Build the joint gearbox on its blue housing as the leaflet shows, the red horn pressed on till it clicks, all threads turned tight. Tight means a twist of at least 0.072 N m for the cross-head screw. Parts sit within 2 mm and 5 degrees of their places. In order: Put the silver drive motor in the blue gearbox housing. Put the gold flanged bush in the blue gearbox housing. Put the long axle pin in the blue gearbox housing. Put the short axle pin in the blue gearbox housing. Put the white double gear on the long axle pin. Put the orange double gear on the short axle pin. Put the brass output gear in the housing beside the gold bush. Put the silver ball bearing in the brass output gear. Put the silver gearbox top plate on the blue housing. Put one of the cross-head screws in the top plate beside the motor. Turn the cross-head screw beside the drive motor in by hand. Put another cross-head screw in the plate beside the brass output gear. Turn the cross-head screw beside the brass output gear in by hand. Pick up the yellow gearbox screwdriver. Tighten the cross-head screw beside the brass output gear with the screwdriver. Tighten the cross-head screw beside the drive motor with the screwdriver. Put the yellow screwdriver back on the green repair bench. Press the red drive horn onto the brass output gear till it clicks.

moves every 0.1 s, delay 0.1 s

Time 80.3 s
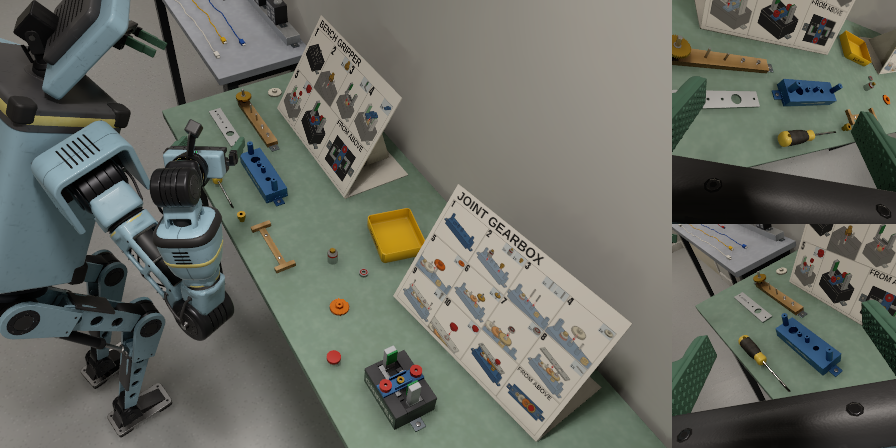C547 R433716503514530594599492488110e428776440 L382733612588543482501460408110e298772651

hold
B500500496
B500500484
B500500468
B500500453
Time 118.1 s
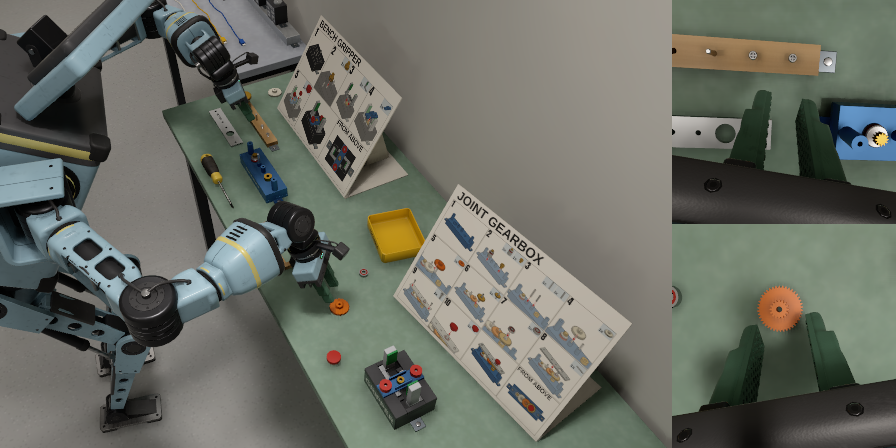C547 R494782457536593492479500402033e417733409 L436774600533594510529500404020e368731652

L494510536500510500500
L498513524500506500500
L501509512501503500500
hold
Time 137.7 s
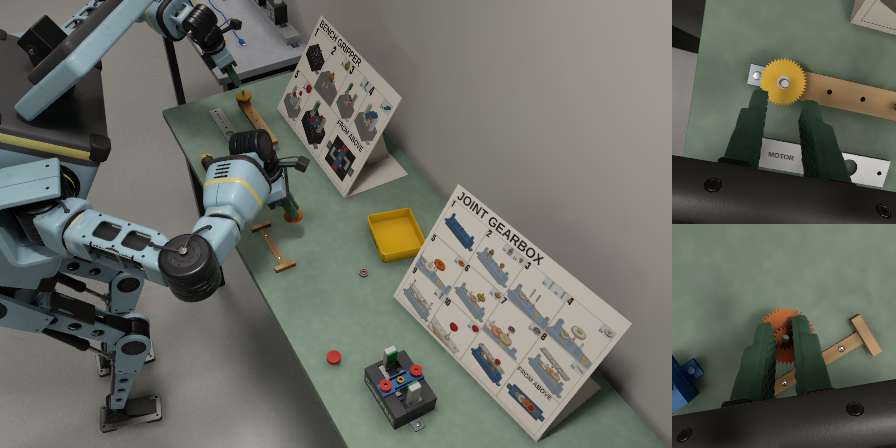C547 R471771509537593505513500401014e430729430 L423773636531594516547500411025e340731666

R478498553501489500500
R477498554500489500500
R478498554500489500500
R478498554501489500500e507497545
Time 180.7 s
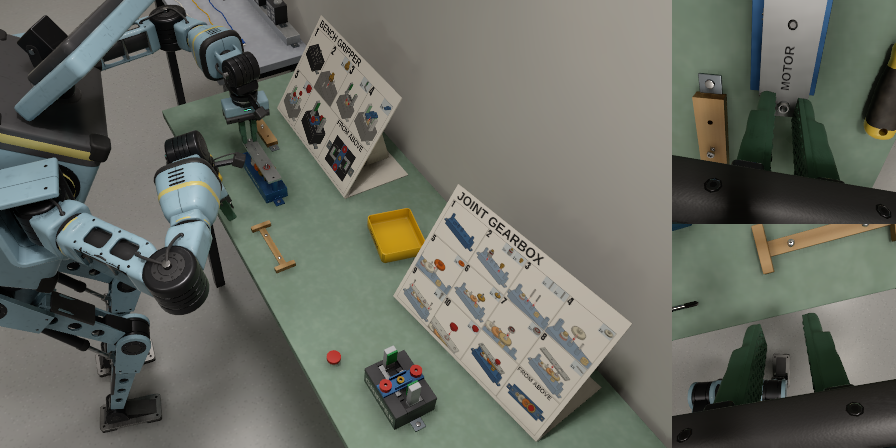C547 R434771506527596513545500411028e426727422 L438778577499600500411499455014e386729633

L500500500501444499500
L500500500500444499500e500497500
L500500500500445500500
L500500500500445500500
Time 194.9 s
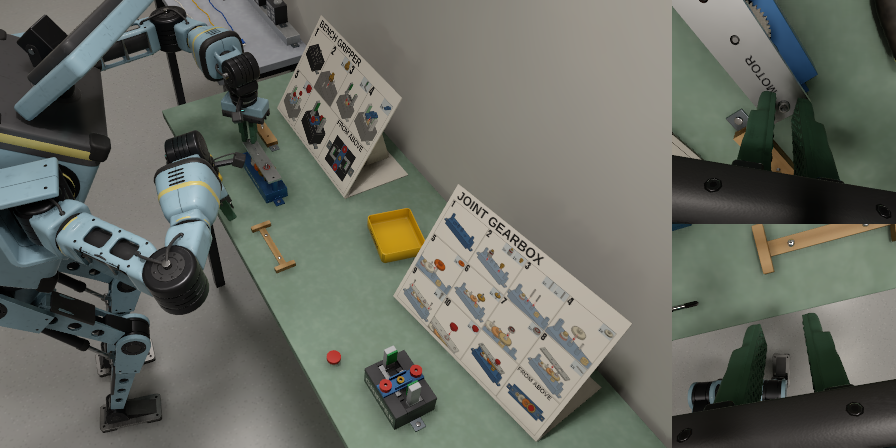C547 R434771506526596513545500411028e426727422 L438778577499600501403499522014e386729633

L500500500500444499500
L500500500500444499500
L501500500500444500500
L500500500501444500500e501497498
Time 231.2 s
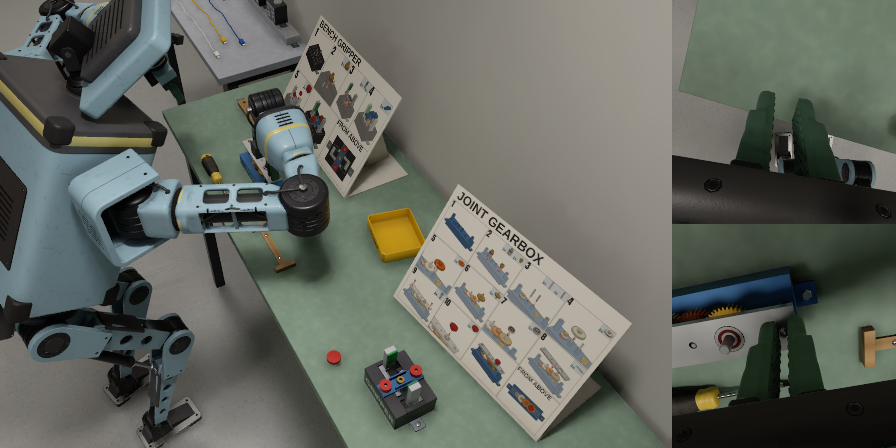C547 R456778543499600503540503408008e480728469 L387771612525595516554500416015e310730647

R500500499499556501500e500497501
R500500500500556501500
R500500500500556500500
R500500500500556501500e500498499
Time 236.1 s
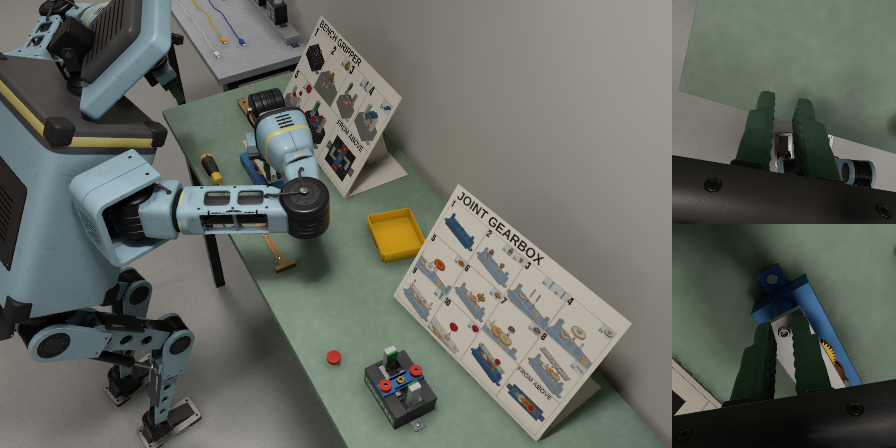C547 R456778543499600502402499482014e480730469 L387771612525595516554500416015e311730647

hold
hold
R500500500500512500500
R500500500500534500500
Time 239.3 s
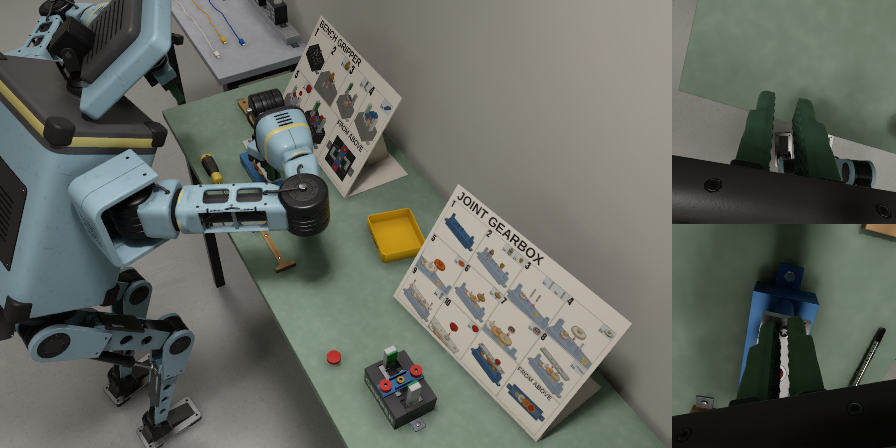C547 R456778543499600503432502426008e480728468 L387771612525595516554500416015e311730647

hold
hold
R500500500500500500510
R500500500500500500506
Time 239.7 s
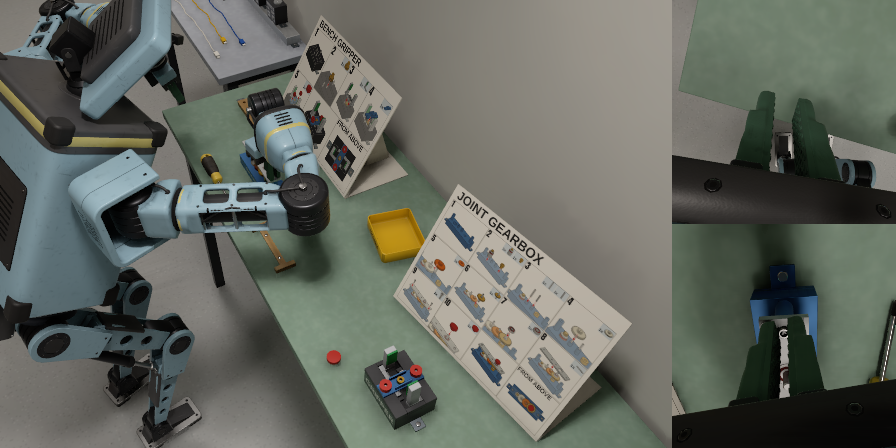C547 R456778543499600502420501440008e480728469 L387771612525595516554500416015e311730647

hold
hold
R500500500500496500500
R500500500500477500500e500499500
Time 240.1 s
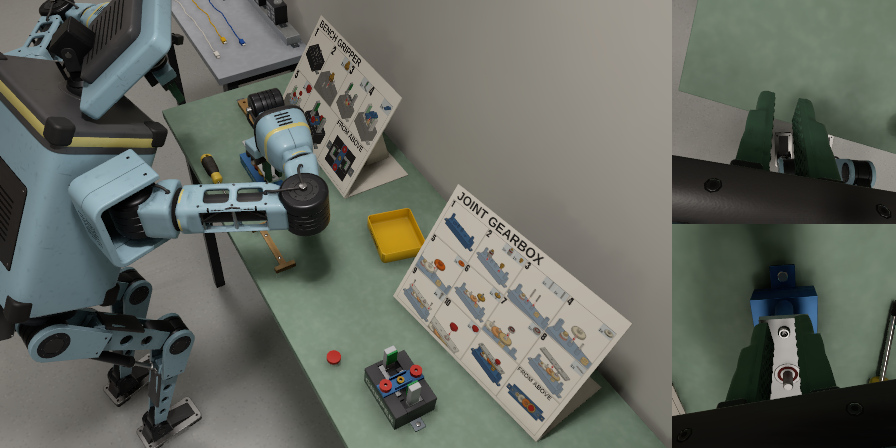C547 R456778543499600502420501440017e480728469 L387771612525595516554500416015e311730647

R500500500500456500500
R500500500500446500500
R500500500501445499500e500500498
R500500500501444499500
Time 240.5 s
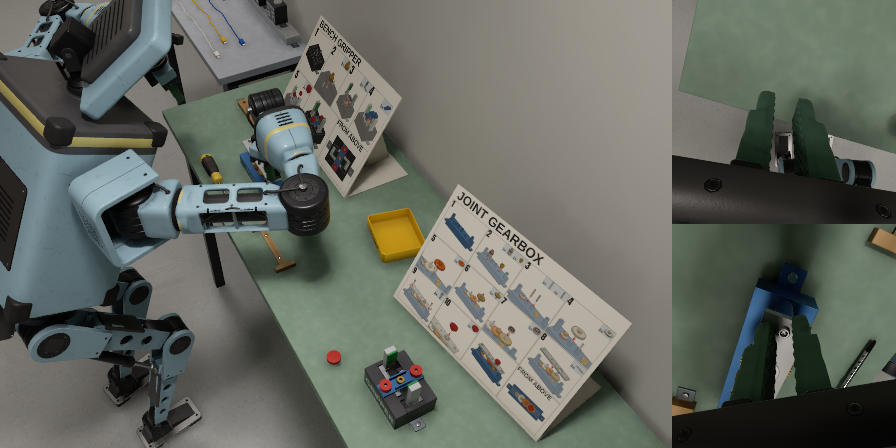C547 R456778543499600502462501408014e480728469 L387771612525595516554500416015e311730647

R500500500500444499500
R500500500500444499500e500500500
R500500500500444500500
R500500500500444500500
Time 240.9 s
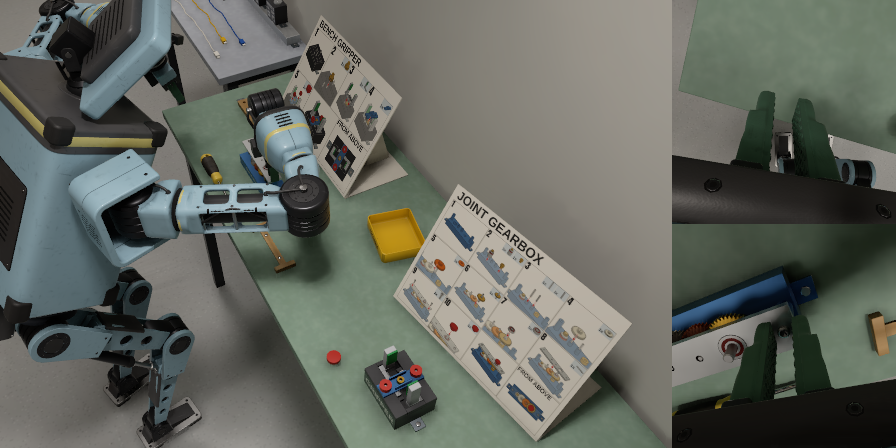C547 R456778543499600503543503410014e480728469 L387771612525595516554500416015e310730647

R500500500500444499500
R500500500500444499500e500500501
R500500500500444499500
R500500500500444500500
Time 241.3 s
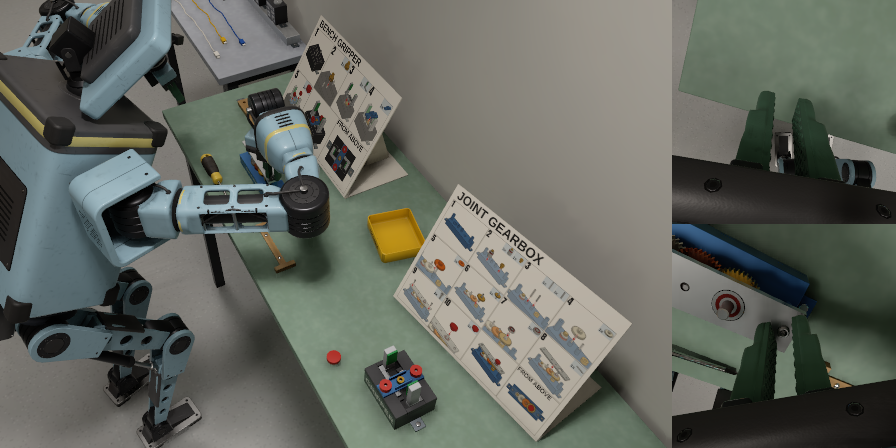C547 R456778543499600502596501470014e480729469 L387771612525595516554500416015e311730647

R500500500500444500500e500499500
R500500500500444499500
R500500500501444499500
R500500500500444500500
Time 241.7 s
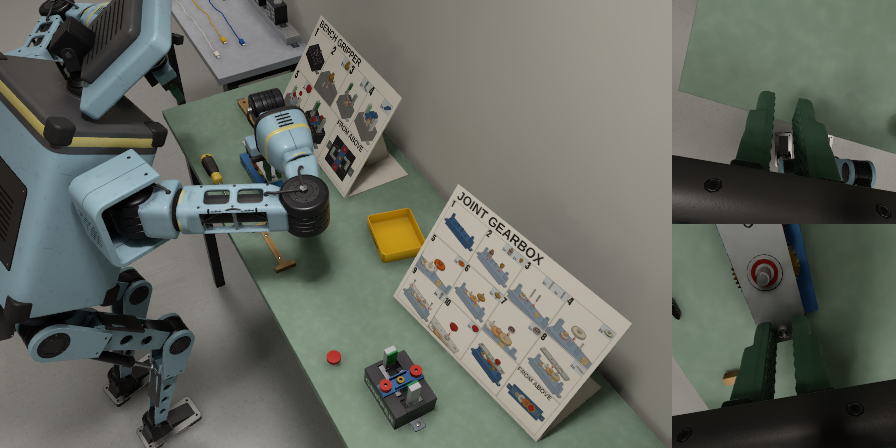C547 R456778543499600502586499551014e480729469 L387771612525595516554500416015e311730647

R500500500500444500500e500500500
R500500500500444499500
R500500500500444499500
R500500500500444500500
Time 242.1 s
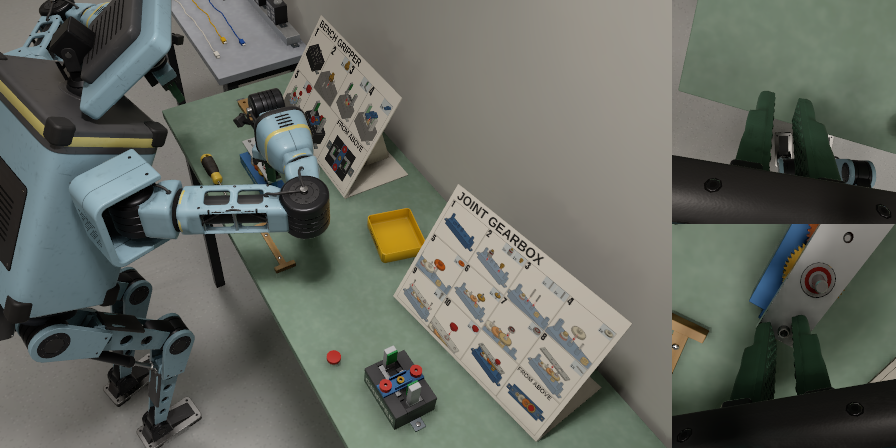C547 R456778543499600503521498598014e480730469 L387771612525595516554500416015e311730647

R500501500500444500500e500499500
R500500500500444499500
R500499500500444499500
R500500500500444499500
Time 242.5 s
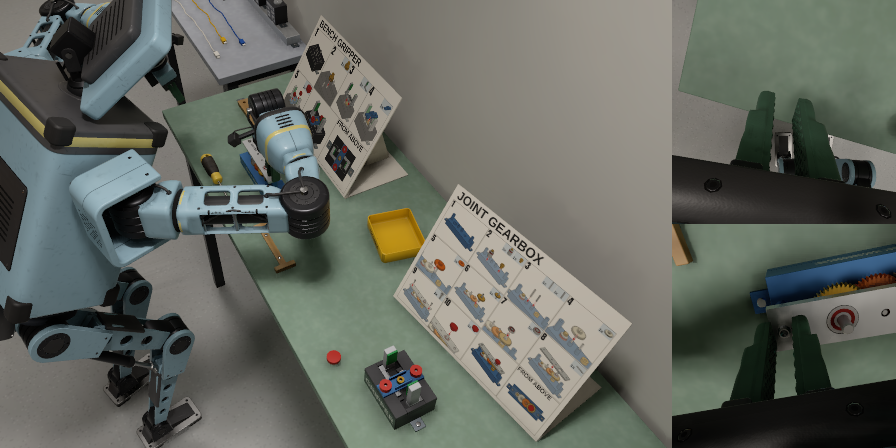C547 R456778543499600502441498581014e480730469 L387771612525595516554500416015e311730647

R500501500500444500500e500500500
R500500500500444500500
R500499500500449499500
R500500500500467499500
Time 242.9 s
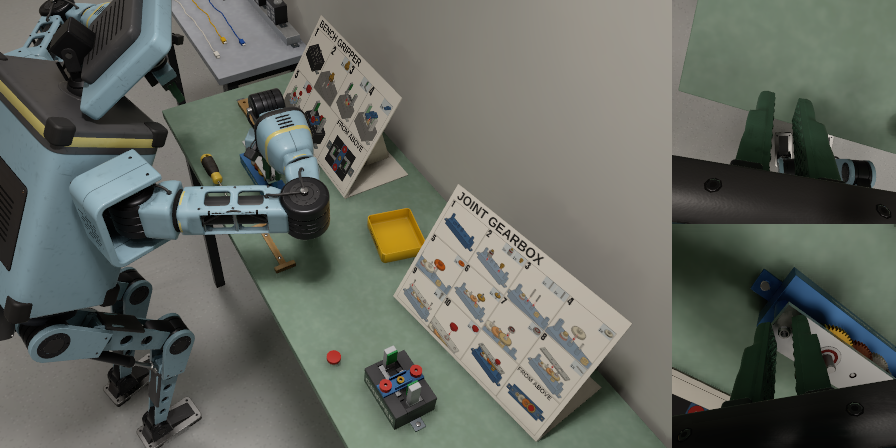C547 R456778543499600502401499511014e480731469 L387771612525595516554500416015e311730647

hold
R500500500500498500500
hold
R500500500500500500486
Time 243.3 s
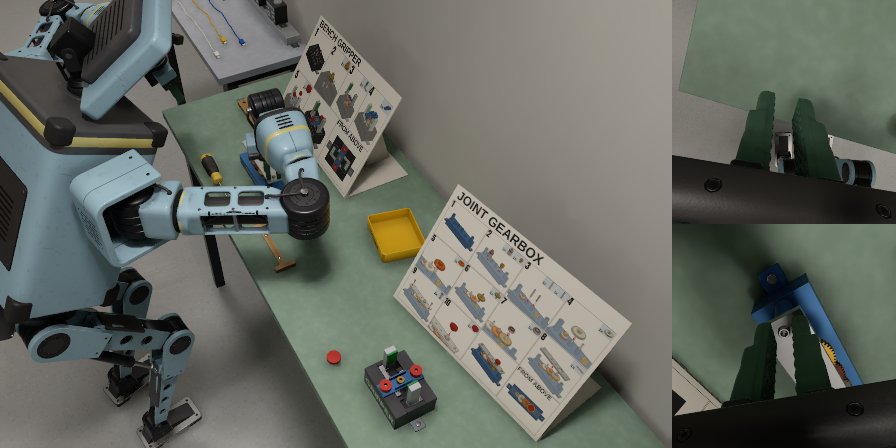C547 R456778543499600502402500482014e480731469 L387771612525595516554500416015e311730647

hold
hold
hold
R500500500500504500500
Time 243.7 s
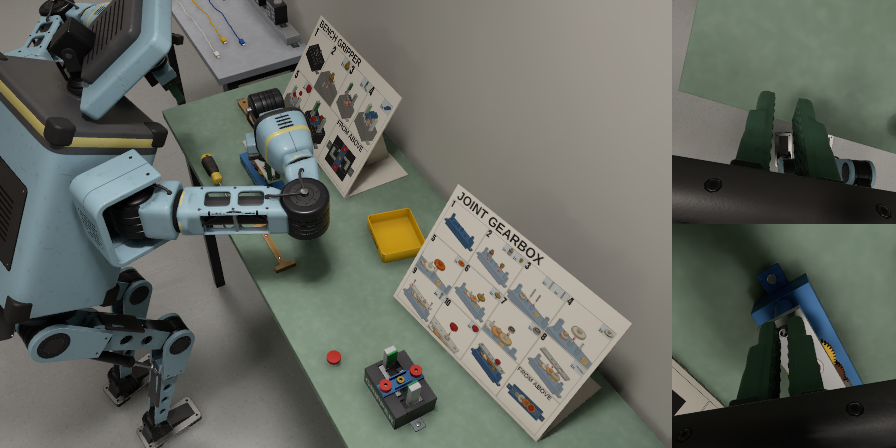C547 R456778543499600502402500482007e480731469 L387771612525595516554500416015e311730647

R500500500500523500500
R500500500500544501500e500497499
R500500500500554501500
R500500500500556501500
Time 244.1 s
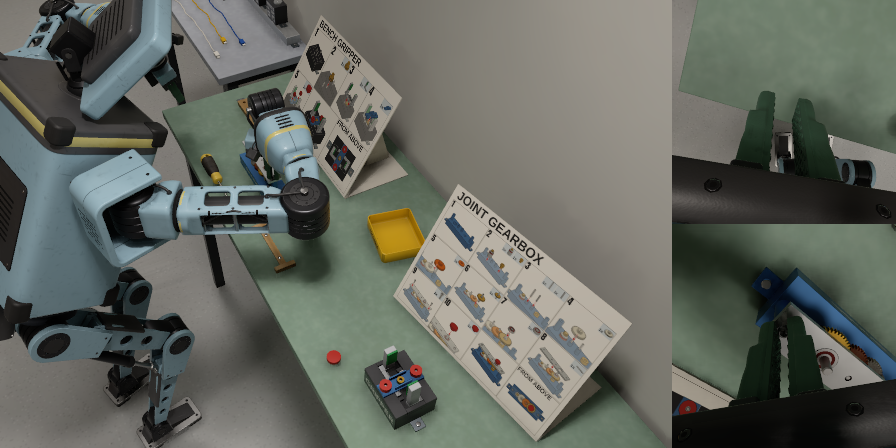C547 R456778543499600502403499525007e480731469 L387771612525595516554500416015e311730647

R500500500500556501500
R500500500500556501500e500498499
R500500500500556501500
R500500500500556500500
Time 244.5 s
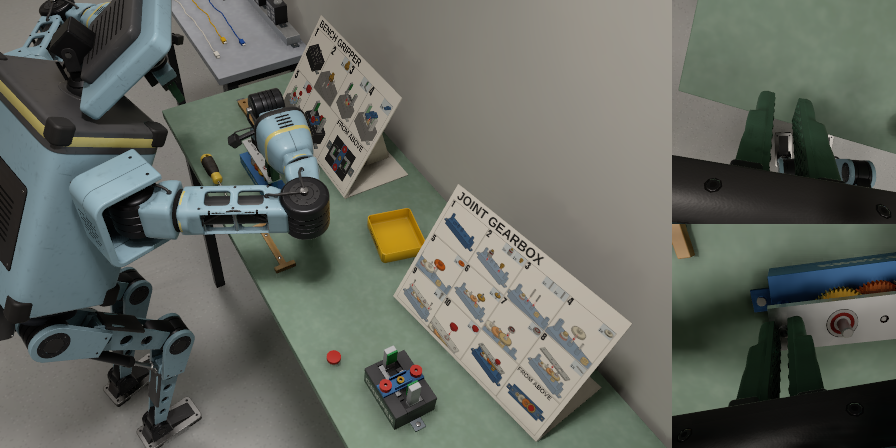C547 R456778543499600502453498588007e480730469 L387771612525595516554500416015e311730647

R500500500500556500500e500498500
R500500500500556501500
R500500500500556501500
R500500500500556501500e500498499
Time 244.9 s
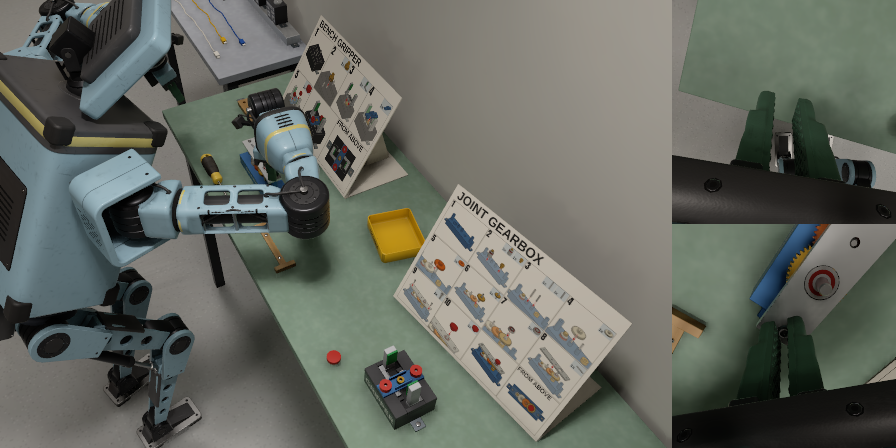C547 R456778543499600502534498594007e480730469 L387771612525595516554500416015e311730647

R500500500500555500500
R500500500500555500500
R500500500500556501500e500499500
R500500500500556501500
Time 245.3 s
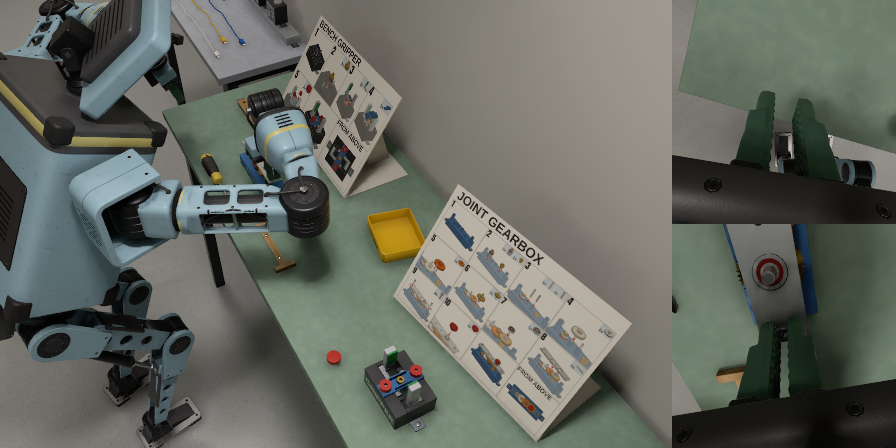C547 R456778543500600502592499539007e480730469 L387771612525595516554500416015e310730647

R500500500500556501500
R500500500500556501500e500498499
R500500500500556501500
R500500500500556501500
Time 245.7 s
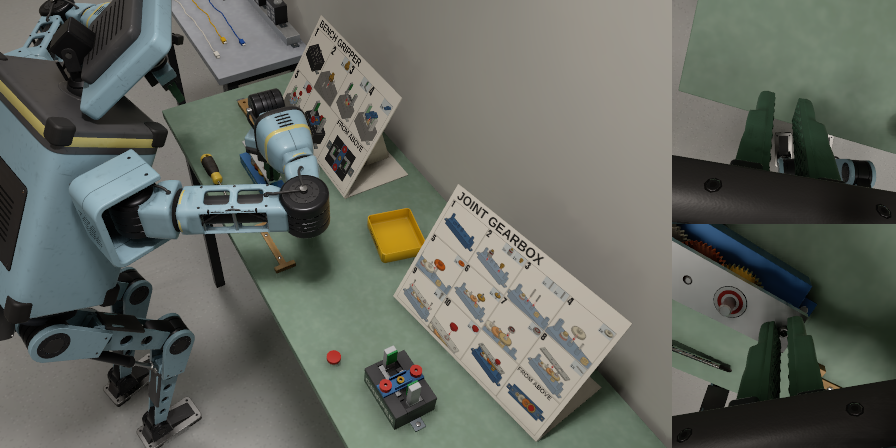C547 R456778543499600503591502458007e480729469 L387771612525595516554500416015e311730647

R500500500499556501500e500497501
R500500500499556501500
R500500500500556500500
R500500500500556500500
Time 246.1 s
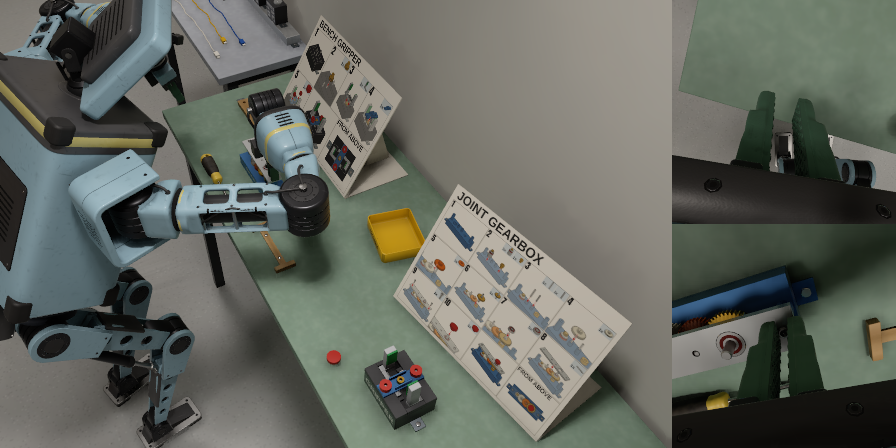C547 R456778543499600502530503405007e480728469 L387771612525595516554500416015e311730647

R500500500500555501500e500498499
R500500500500556501500
R500500500500556501500
R500500500500552501500e500498499
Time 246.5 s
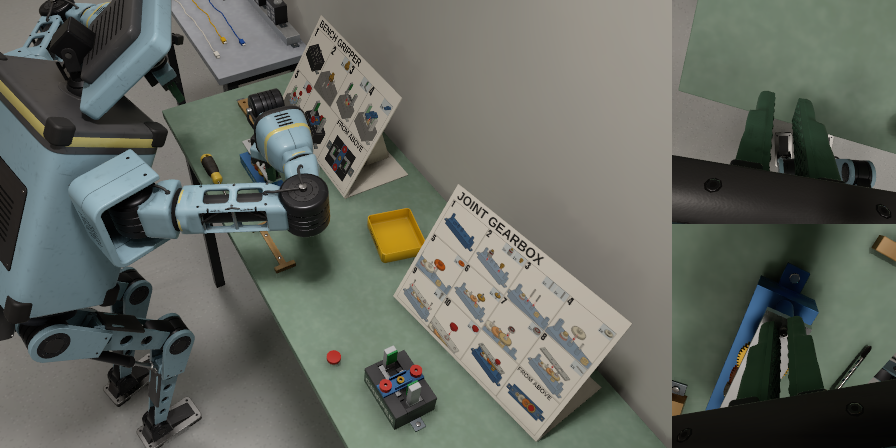C547 R456778543499600503450502413007e480728469 L387771612525595516554500416015e311730647

R500500500499533500500
R500500500499512500500
hold
hold
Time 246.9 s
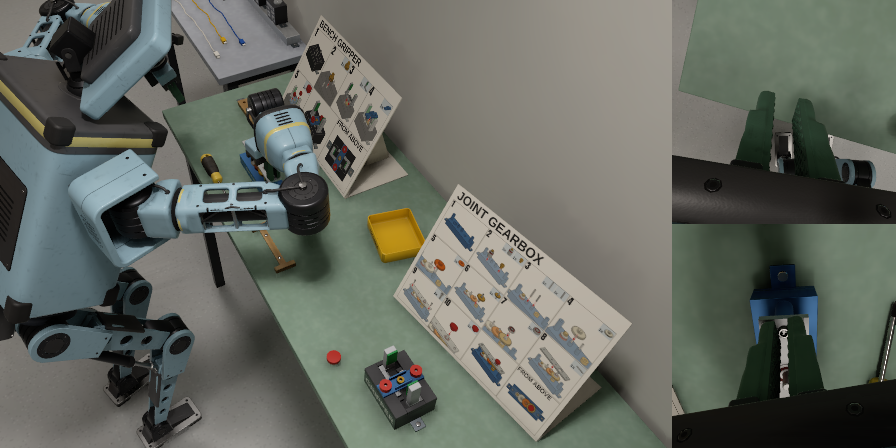C547 R456778543500600502420501440007e480727469 L387771612525595516554500416015e311730647

R500500500500500500510
R500500500500500500508
hold
hold
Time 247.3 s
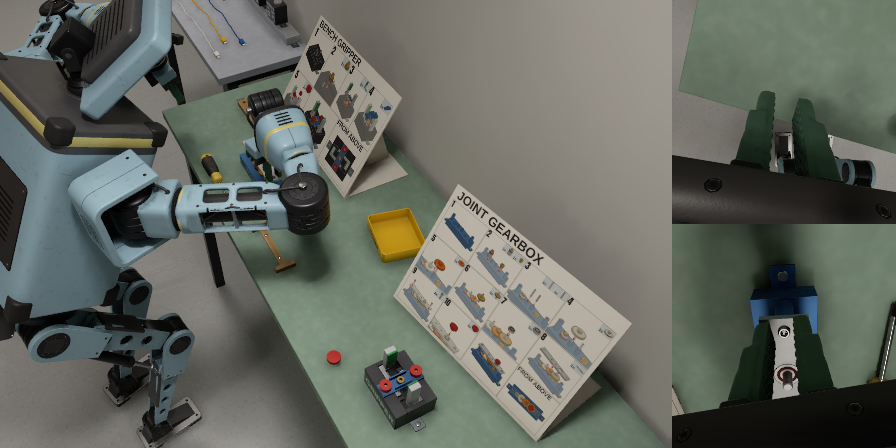C547 R456778543499600502420501439015e480727469 L387771612525595516554500416015e311730647

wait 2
R500487500 L509501485500515502540
R500472500 L518502469501531503500
R501460500 L523503460501539504500
R501455500 L523503459501541505500e541500495
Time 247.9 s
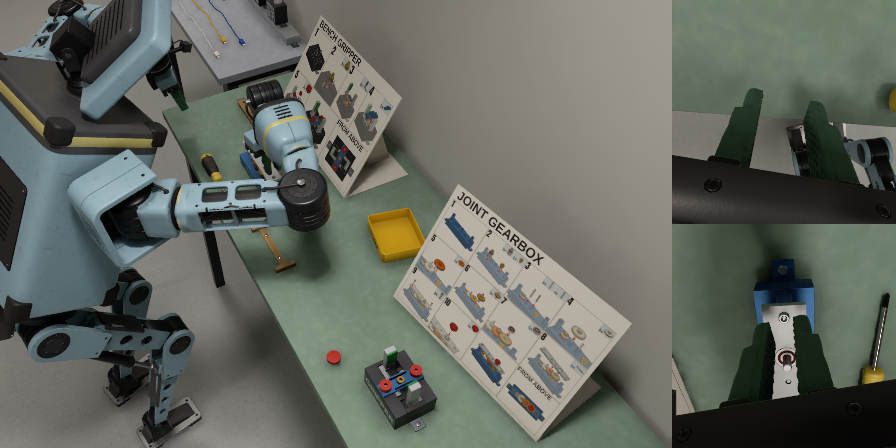C547 R456770543499600502420501439015e480725469 L392771604526596509528502404040e316730646

R500452501e497474503 L522503458501541505500e542498493
R500453501e494465502 L522502458501542504500
R500459500e492463499 L522503459501541504500
R500466500e493472499 L521503459501541504500
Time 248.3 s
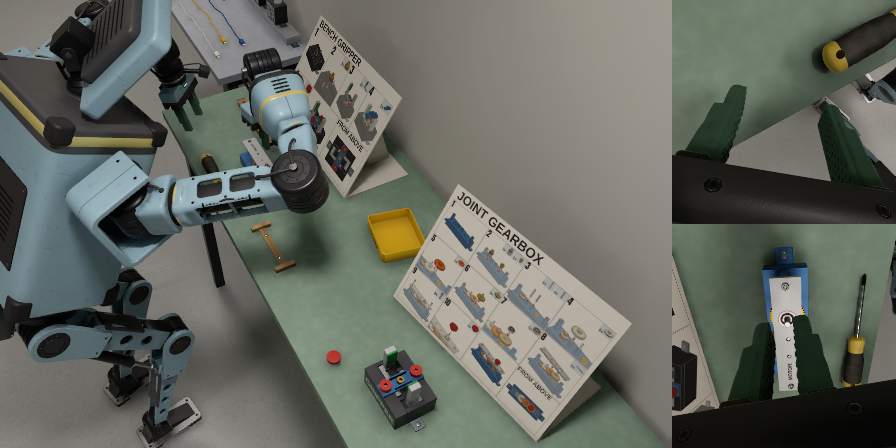C547 R456750543500600502421501439015e479713470 L402772586521598496466503406055e335730643

R500481500e496485498 L521504460501541504500
R500494500e499496499 L521506461501540504500
L517510468501532503500
L512512477501523502500
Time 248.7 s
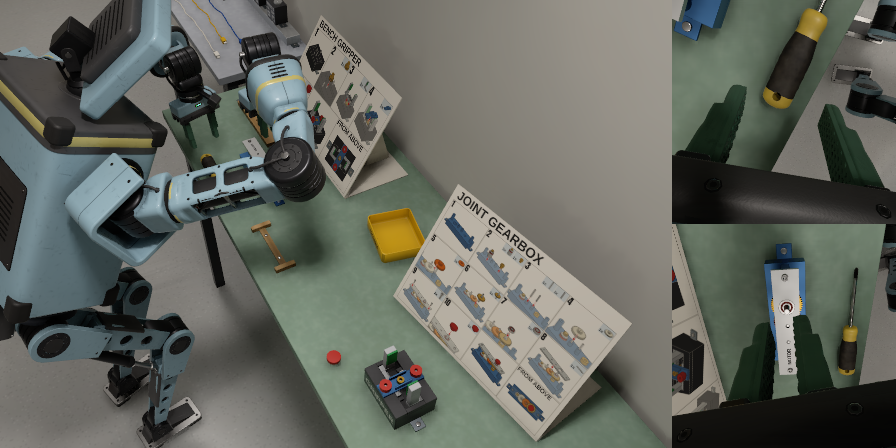C547 R456743543499600502421501439015e477706470 L411775569509599489419501441055e354731635

L505509489500512501500
L501503497
hold
hold
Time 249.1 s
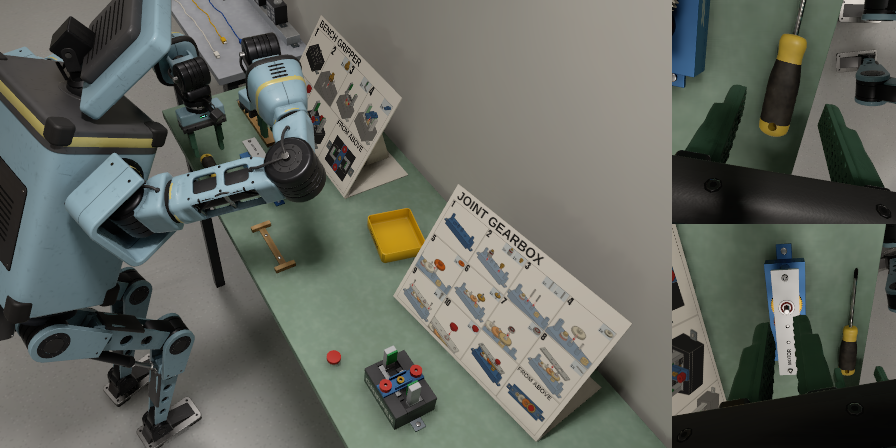C547 R456743543499600502421501439015e477706470 L413778565506599488411500454055e361733630

L500511499
L500523499
L500526498500501500500
L500521498
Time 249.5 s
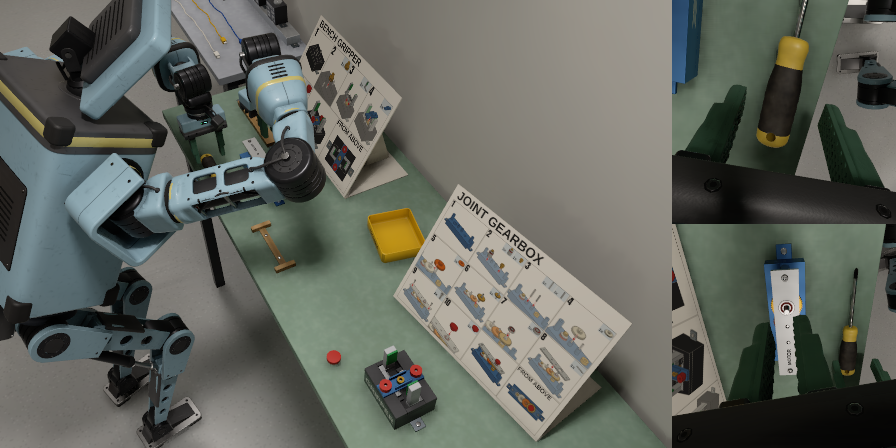C547 R456744543499600502421501439015e477706470 L413784564506599488411500454055e361736630

L501519498
L501518498
L501518498
L501517498
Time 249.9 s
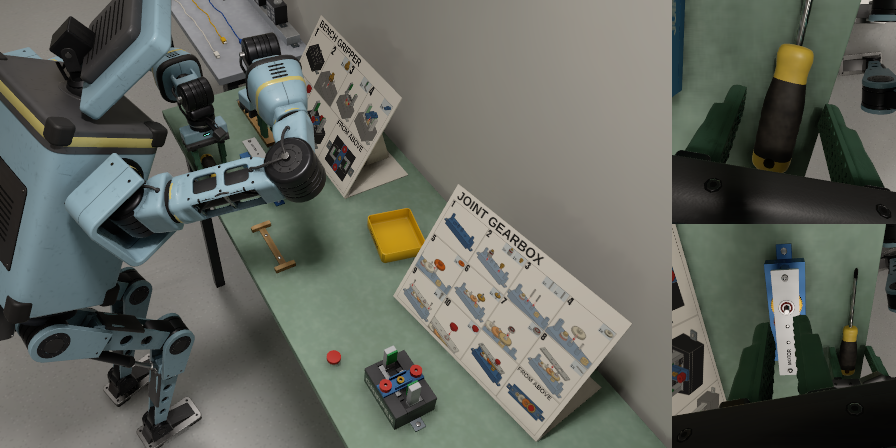C547 R456744543499600502421501439015e477706470 L413792563506599488411500455055e361741630

L501510499
L500504499
hold
hold
L500500500500500499460
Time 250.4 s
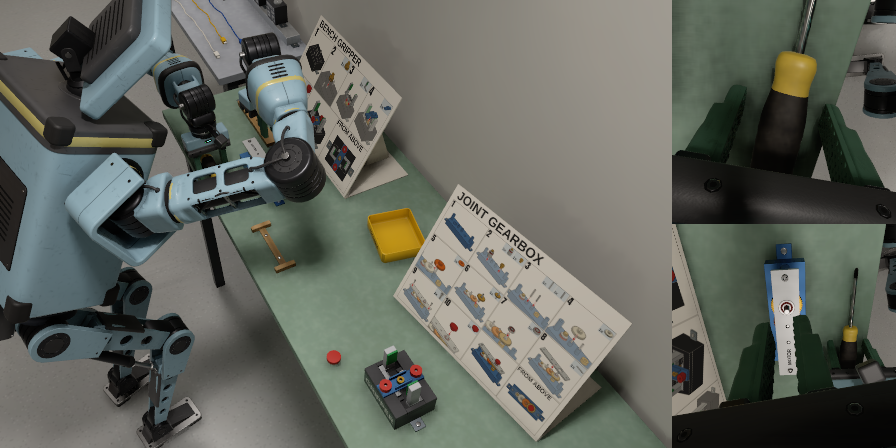C547 R456744543499600502421501439015e477706470 L413796563506599488411500455055e361743629

L500500500500500499460
L500500501500500500460
L500500500500500500460
hold
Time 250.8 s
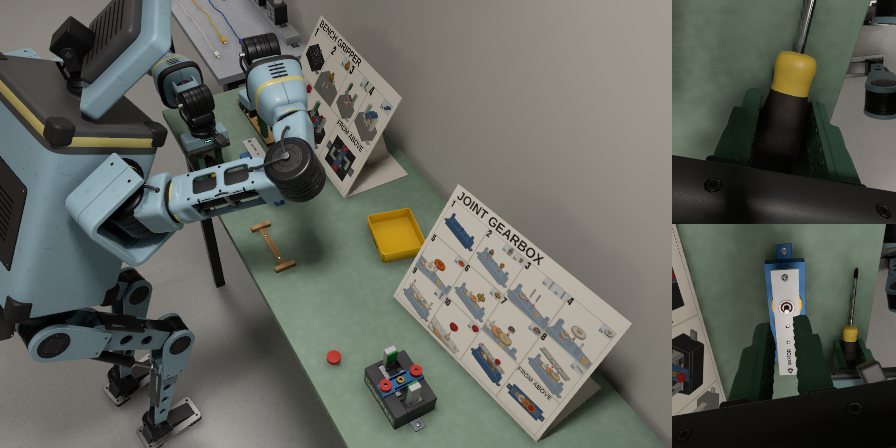C547 R456744543499600502421501439015e477706470 L413796563507599488411500455032e361744629

hold
L500497500
L500486500
L500472500
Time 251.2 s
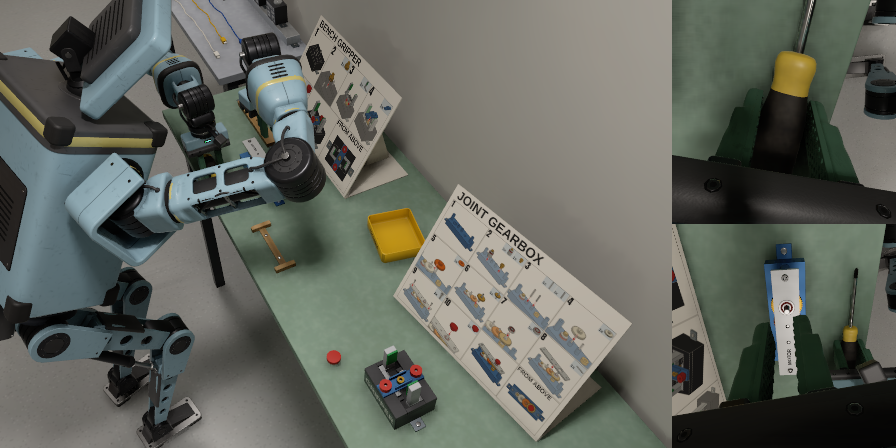C547 R456744543499600502421501439015e477706470 L413795563507599488411501455032e361743629

L500459500
L500451500499498501500
L500448501498492503500
L500449504496485505500e500470500
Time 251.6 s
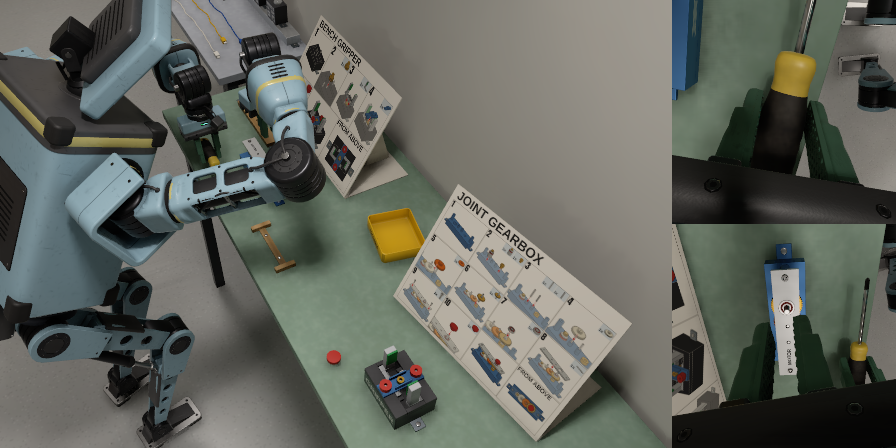C547 R456744543499600502421501439015e477706470 L413779563507599487411500454032e362735630

L501456506493474508500
R499499501501498500540 L501466508490466510500
R495496507504484500540 L501478509489463511500
R491490513507469500540 L502484509490462511500
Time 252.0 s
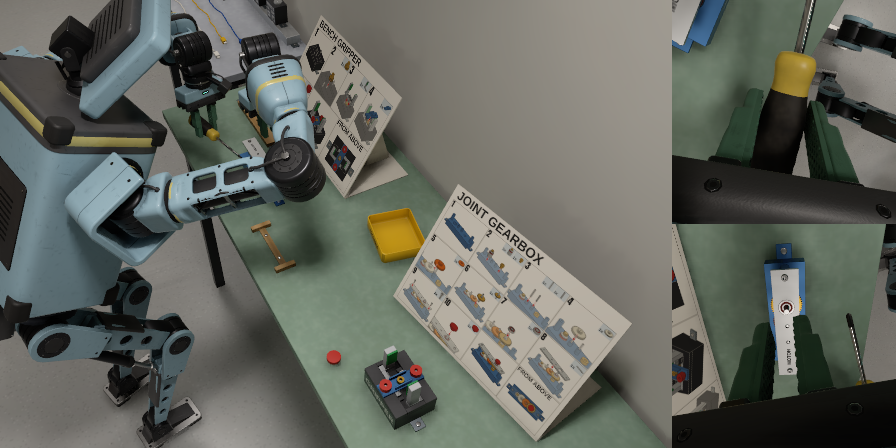C547 R456743543499600503421501438016e477706470 L414761565502598479434486426032e361725631

R488488516509462500527 L502489508490462512500
R487488516509461499500 L502491508490463512500
R487488516510461498500 L502492509491464514500e487496508
R486488516510461498500 L502492509491464516500
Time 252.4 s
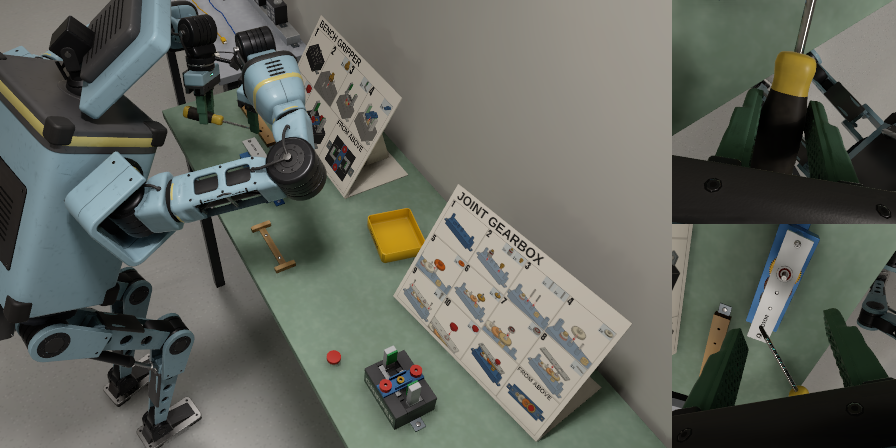C547 R451739549496599514462511408058e477707472 L414755569501594465487466407032e356725634

R486488515510461498500e500502507 L502491509491464517500
R486487515510461498500 L503491509491464518500
R487487515510461497500 L502492509491465519500
R487488515511461496500 L502492509491466520500
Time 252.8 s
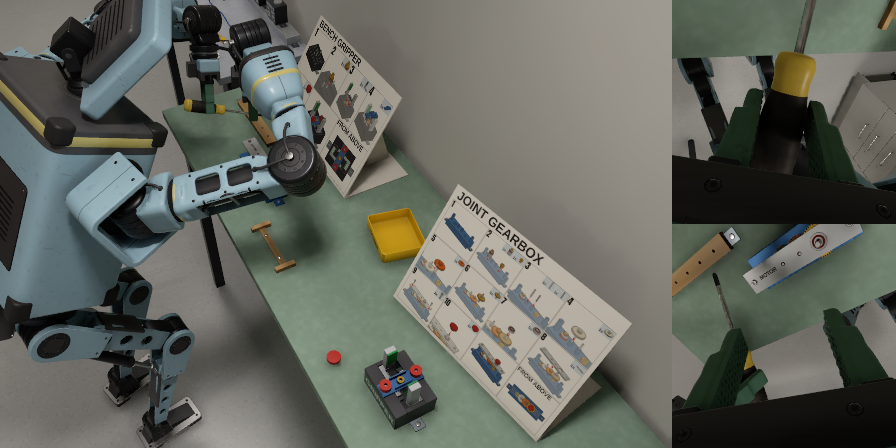C547 R445733556489596524518526405058e477709476 L415751573500588453545458421032e351723636

R486488515512462495500 L502491509491467520500
R486488515513462494500 L502491509491467521500
R486487515514463493500 L503491509491467522500
R486487515515463493500 L503491509490467522500
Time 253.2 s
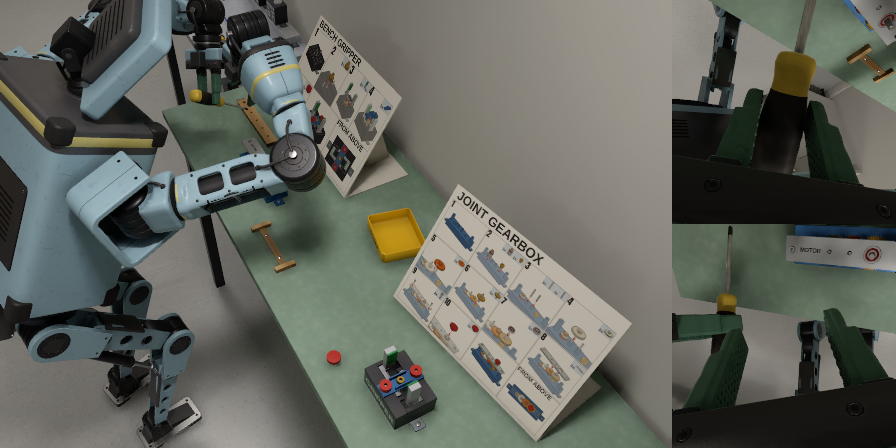C547 R439728562480593532568537437058e477711481 L416748577501581441587471461032e347722638

R486488515515464493500e499504511 L503491509490468522500
R486489516516464492500 L503491510490468523500
R484491517517464492500 L504490510489468524500e488492504
R483496518516466492500 L504492509490471522500
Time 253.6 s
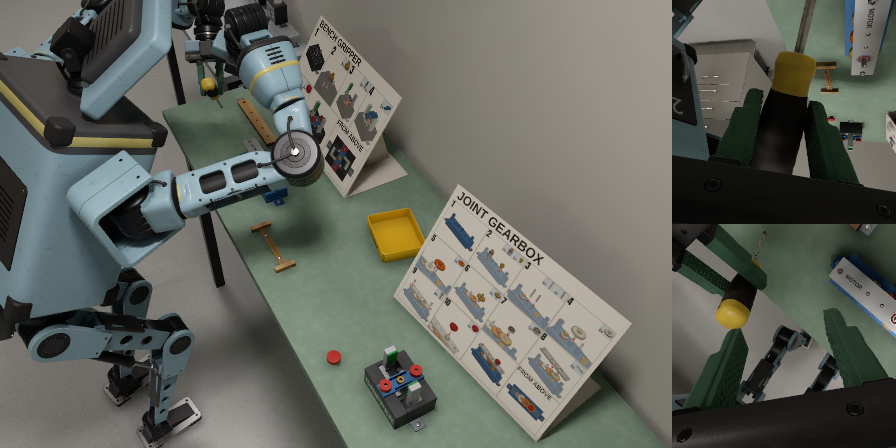C547 R433722569471587540593536490058e477714487 L418744581506572431600501510032e342721640

R483503517513473494500 L502495506494482513500
R485510514508482496500 L501498502498494504500
R492508508504492498500
R497503503 L500500499500500500500
